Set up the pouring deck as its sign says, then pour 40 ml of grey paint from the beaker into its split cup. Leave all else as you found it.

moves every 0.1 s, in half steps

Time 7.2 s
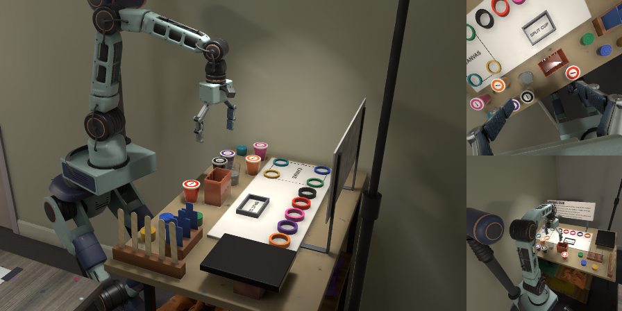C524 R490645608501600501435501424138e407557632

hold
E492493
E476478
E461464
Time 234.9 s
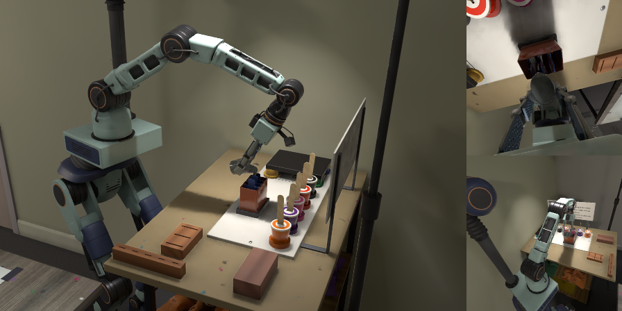C524 R513656579457588520460501408049e465569595

R502498499503500510500
R500498500502500509500
R502498499504500507500
R502496499504500507500
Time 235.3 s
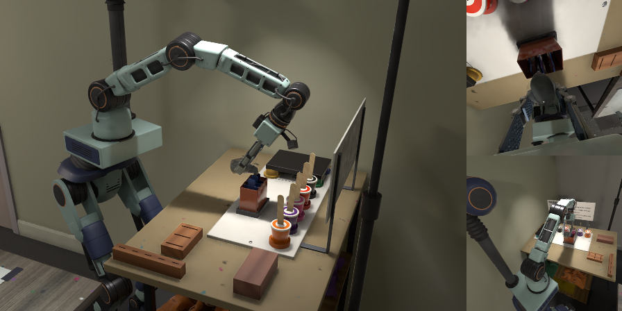C524 R513656579452585522460501408049e468574594

R502498499504500507500
R501500502502500506500
R500498500502500506500
R502498499502500506500
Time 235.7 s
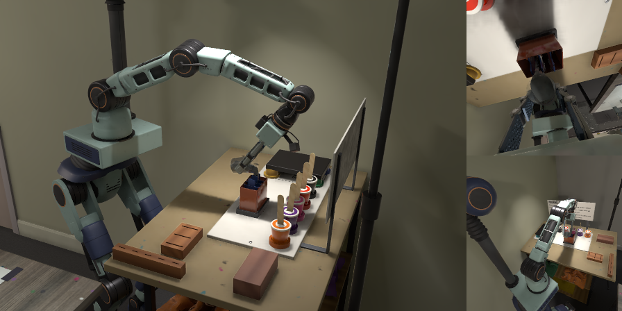C524 R514655579448582524460501408049e471579594

R502498499502500506500
R500498500502500506500
R500498500501500504500
R502500499501500504500
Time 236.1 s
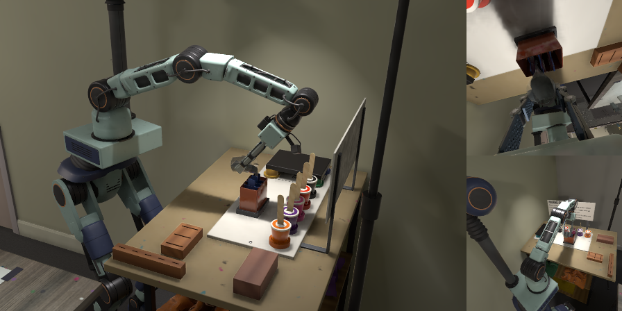C524 R514655579445579525460501408049e473583593

R502498499501500504500
R500498500503500503500
R501498502503498503500
Re512512511
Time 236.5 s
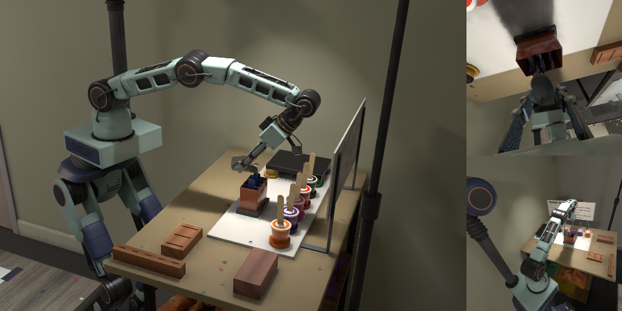C524 R514655579443578526460501408049e474587593

R502498499e512504521
R502494499e507500515
hold
R500498500
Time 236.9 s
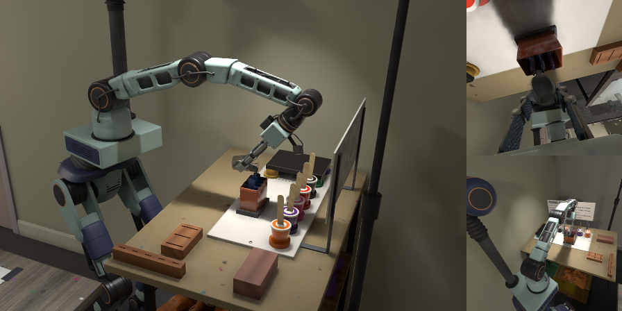C524 R515654578442577526461501408049e476587596

R500498500
hold
hold
hold
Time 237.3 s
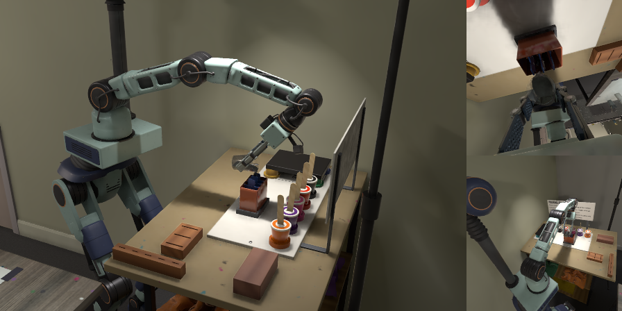C524 R515654578442577526461501408049e476587596

R500500500499500498500
R498504501495500488500
R496506501491500477500e463410521
R493506504486500468500
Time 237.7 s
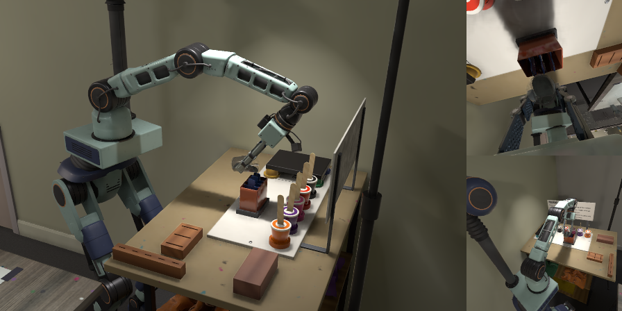C524 R514655579449583523461501408049e472578598

R494508502483500465500
R494508502485500463500
R496508501486500465500
R496508501486500465500
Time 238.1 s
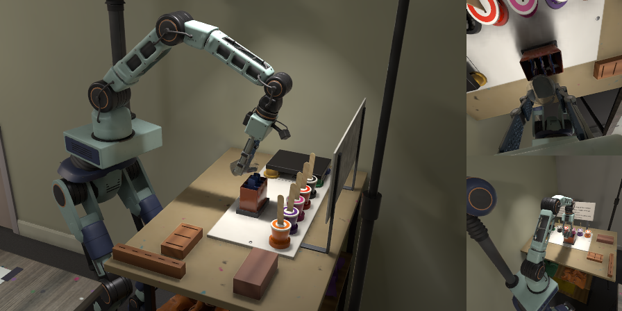C524 R513657579473595513461501408049e459557604

R498508501486500465500
R498504501486500465500
R498500501486500468500
R500494500487500469500
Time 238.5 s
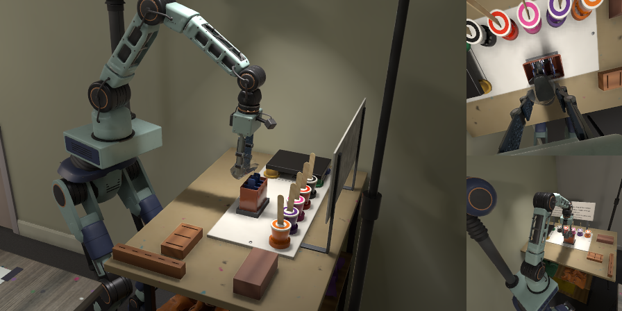C524 R512658579498600502461501408048e445544610

R502492499488500473500
R502490499491500477500
R503490500492500481500
R500490500493500485500
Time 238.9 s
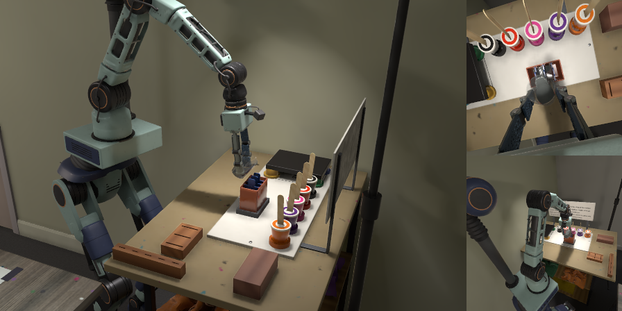C524 R513656579516599494461501408049e436538614

R500494500497500490500
R500496500499500496500
hold
hold
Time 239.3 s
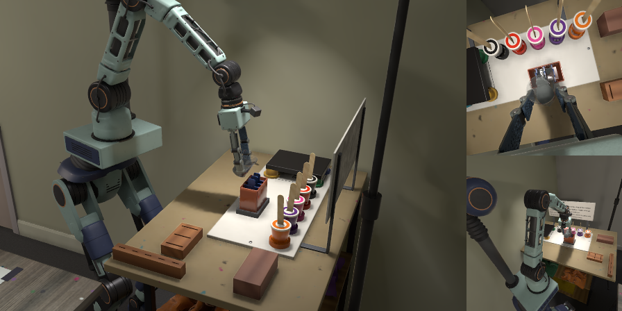C524 R513655579521598492461501408049e433537616

hold
hold
hold
hold
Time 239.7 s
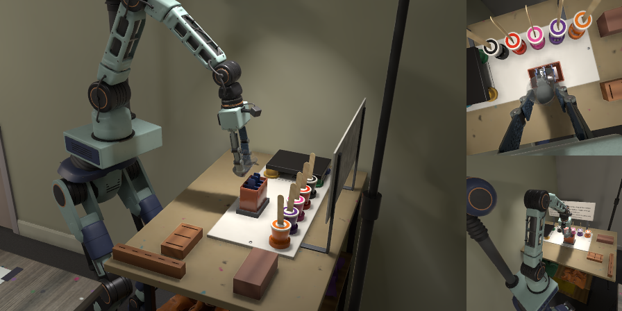C524 R513655579520598492461501408049e433537616

hold
hold
hold
hold
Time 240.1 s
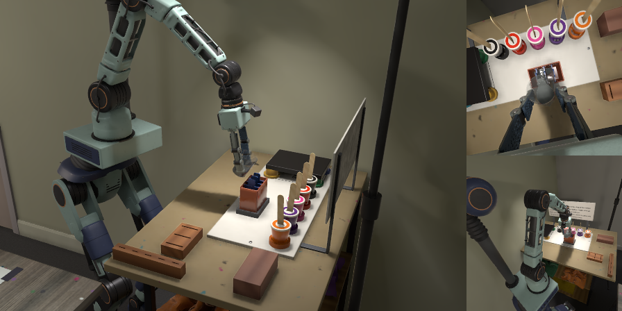C524 R513655579520598492461501408049e433537616

R498496510499502498500
R495494522499504496500
R491504545497508490500
R488518563491512484500
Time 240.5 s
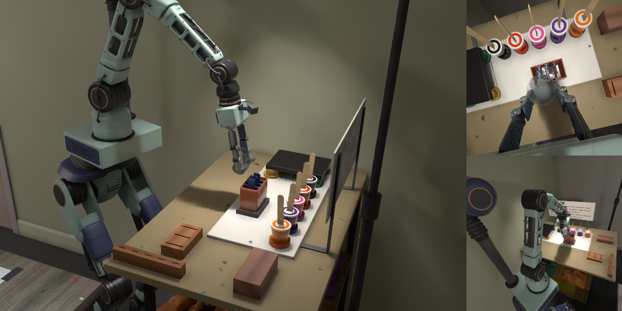C524 R512655584524597490458501409049e430535619

R484528568489516481500
R486530561489516481500
R490530553491514484500
R494522542492512488500
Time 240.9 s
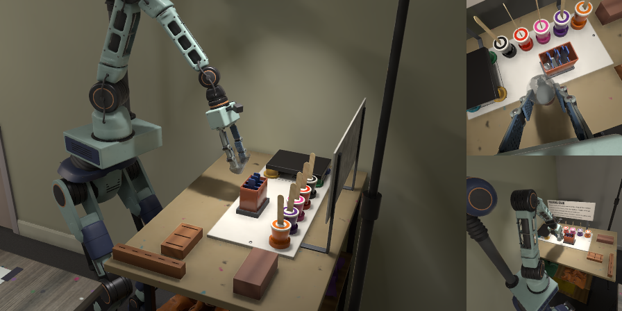C524 R509661597535591479448501414049e427533629

R495518531495510491500
R495516525496508493500
R494518524496506493500
R495518525494506492500
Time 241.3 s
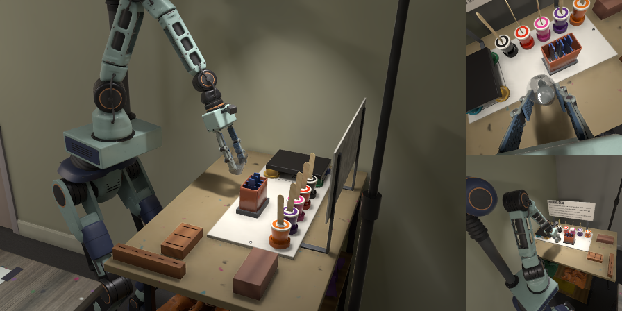C524 R507665603539588474443501418049e430534639

R494516526494508492500
R493518529494510492500
R495522531492510491500
R495524531491510489500
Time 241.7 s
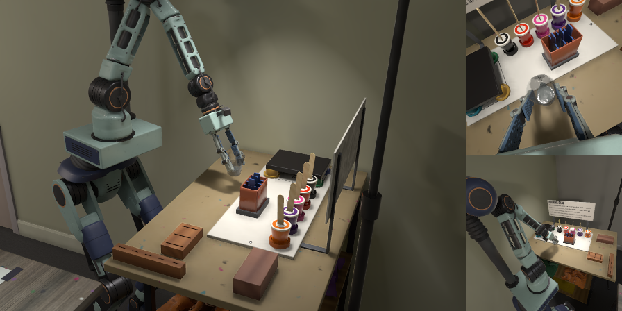C524 R506670609543584467438501422049e433540662

R496522532490510488500
R494530534490510488500
R493540538491510489500
R493546532494506492500
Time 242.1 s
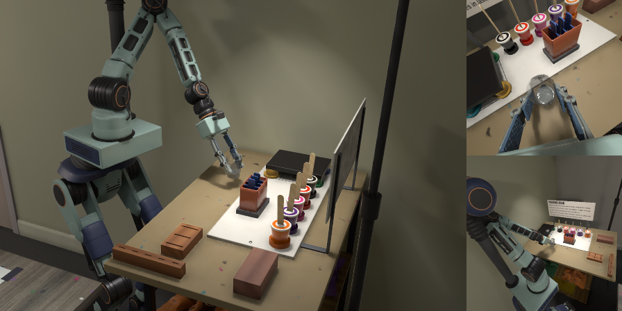C524 R505676617547578458432501427049e433556689

R496540517497502497500
R498530504
R498522501
R498514501
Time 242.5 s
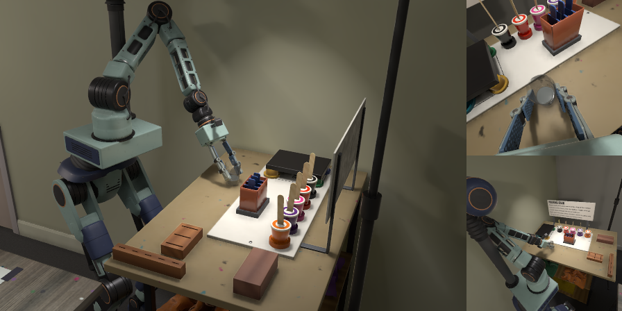C524 R504683619548576456431501427049e435565697

hold
R500502500
hold
hold
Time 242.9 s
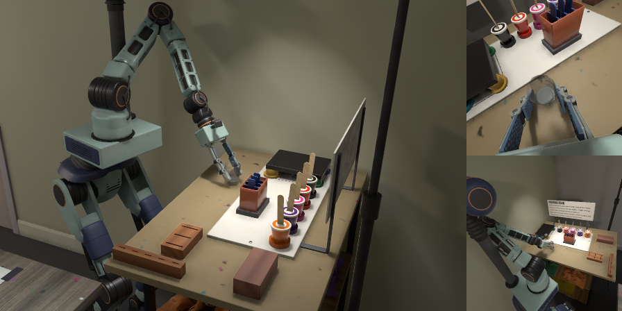C524 R504684619548576457431501427049e436566697

hold
R500502500500500500527
hold
hold
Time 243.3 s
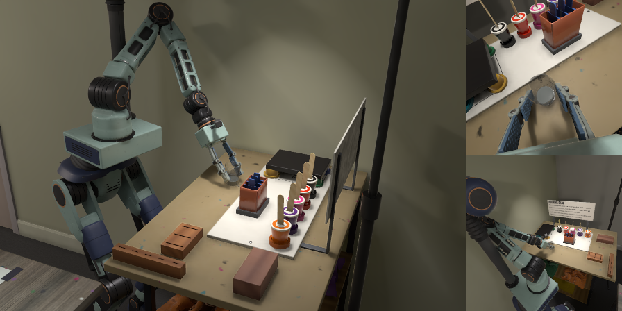C524 R504684619548576456431501427060e436566697

hold
hold
hold
hold
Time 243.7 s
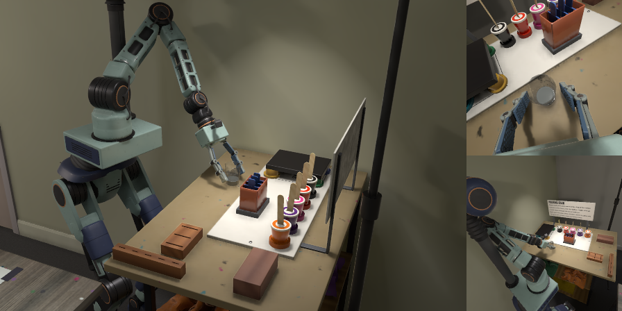C524 R504684619548576457431501427076e436566697

Re502494493
Re506486485
Re509482482
Re507484481
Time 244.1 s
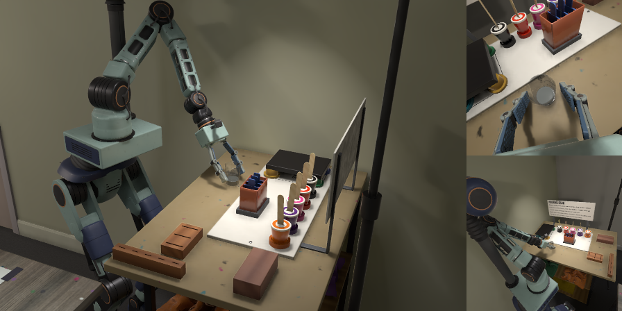C524 R504684619548576456431501427076e437564695

Re507484481
Re507484481
Re507484481
Re507486481
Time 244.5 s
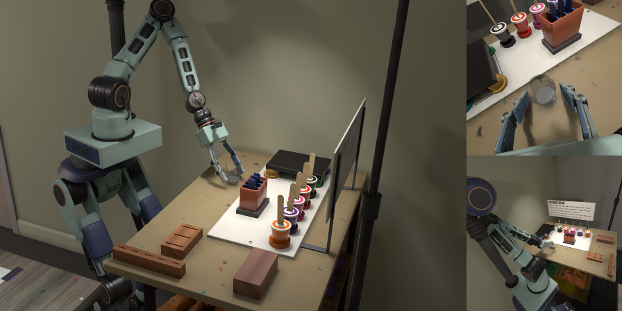C524 R504684619548576456431501427076e438561691

Re506486479
R500500500e507486478
Re508484475
Re508484475
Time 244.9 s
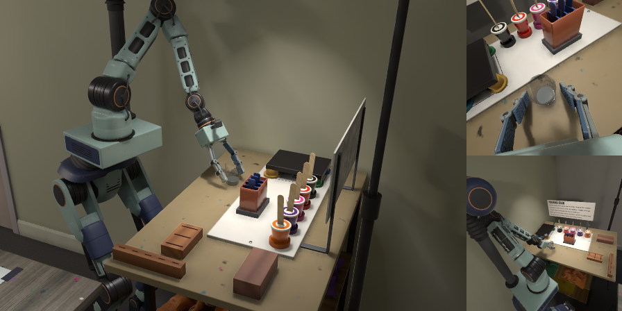C524 R504684619548576456431501427076e440557686

Re509484474
Re509484471
Re510484468
Re510482465
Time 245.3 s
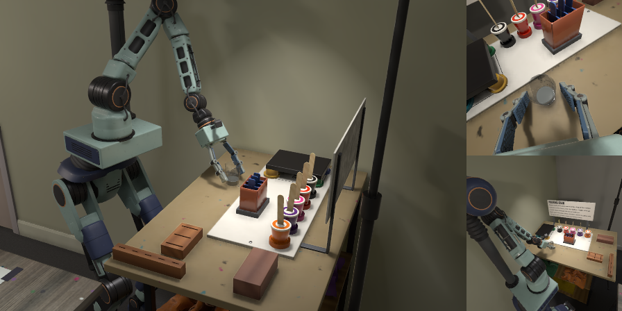C524 R504684619548576456431501427076e442554680

Re513482463
R501502502e513482460
Re512482456
Re512482453
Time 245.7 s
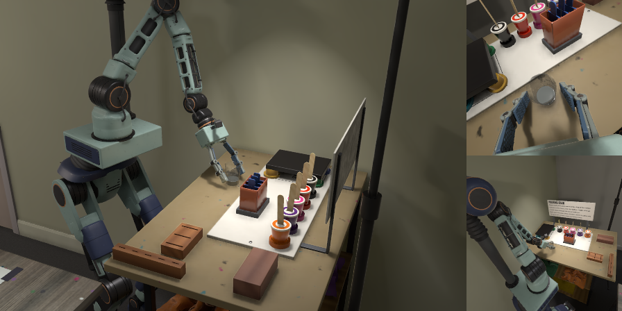C524 R504684619547576456431501427076e444550672

Re514482449
Re513484447
Re513486447
Re513488447
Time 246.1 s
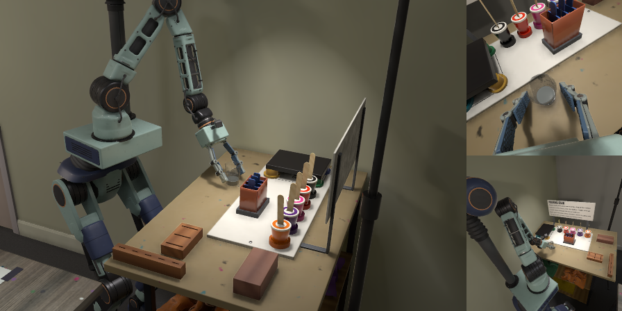C524 R504684619547576456431501427076e447547661

Re513490444
Re513492444
Re513494447
Re513496447
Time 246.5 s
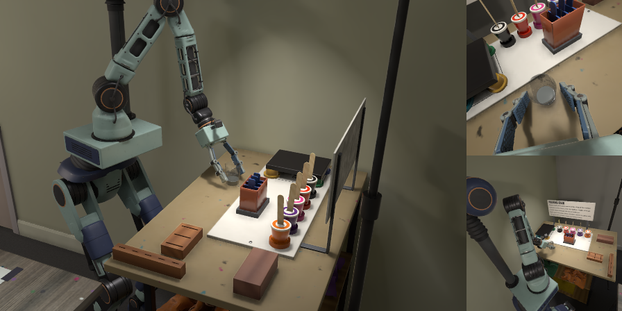C524 R504684619547576456431501427076e450546650

R501492502e499492459
R501480502e482484479
R498464501
R498448501
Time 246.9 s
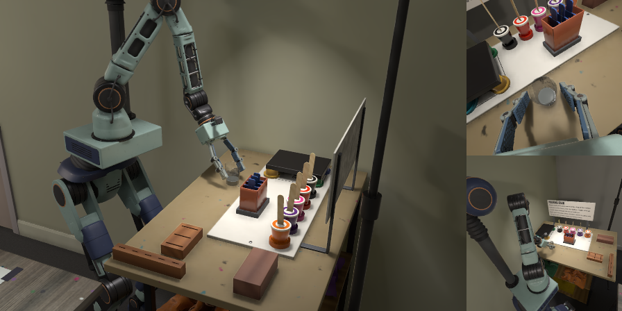C524 R504680619547576456431501427076e447543644

R499442498
R499440498501500502500
R499444498506500508500
R499448498514502517500
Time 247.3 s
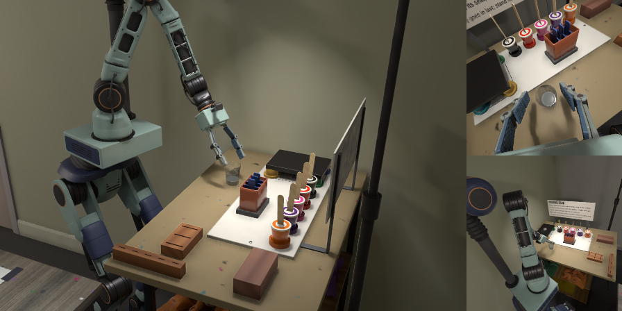C524 R504667619546578458431501427076e432535641

R500452497518502521500
R503452500520500520500
R500454503520498520500
R500460503516498518500
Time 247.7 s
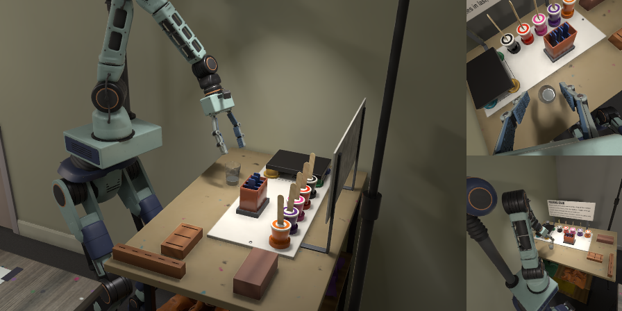C524 R504657619533589470431501428076e420531635

R500470503513500515500
R500480503509500511500
R498486501506500508500
hold
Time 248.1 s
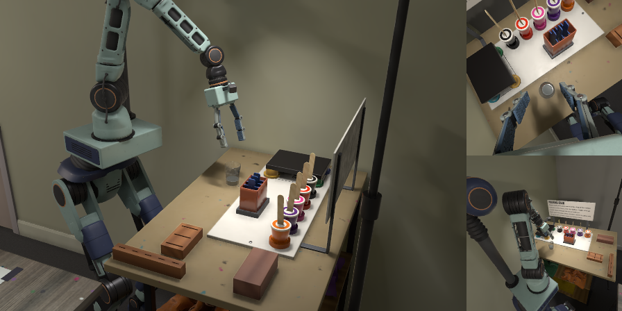C524 R504651619525594477431501428076e418531633

hold
hold
hold
hold
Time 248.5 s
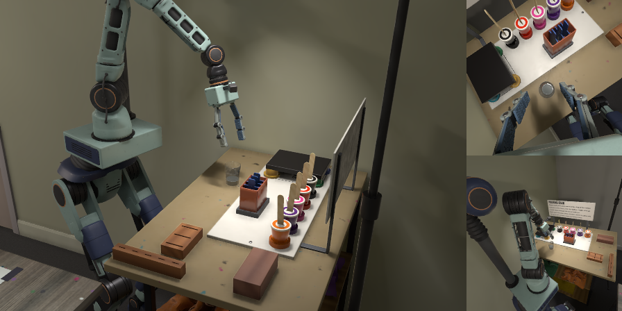C524 R504651619525594477431500428076e418531633

hold
hold
hold
hold
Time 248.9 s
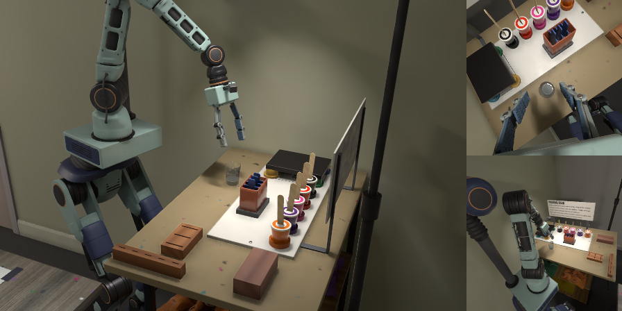C524 R504651619525594477431500428076e418531633

hold
hold
hold
hold
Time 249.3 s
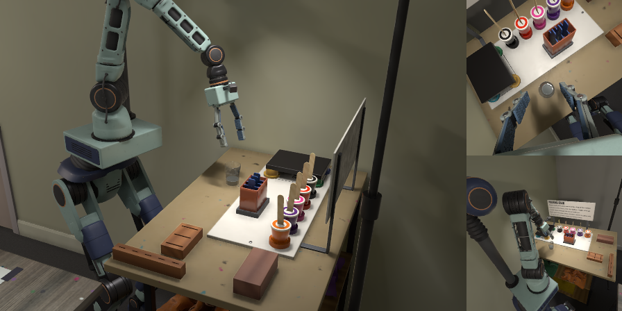C524 R504651619525594477431500428076e418531633

hold
hold
hold
hold
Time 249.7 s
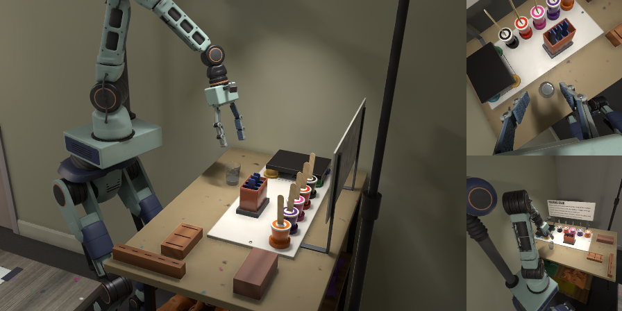C524 R504651619525594477431500428076e418531633

done
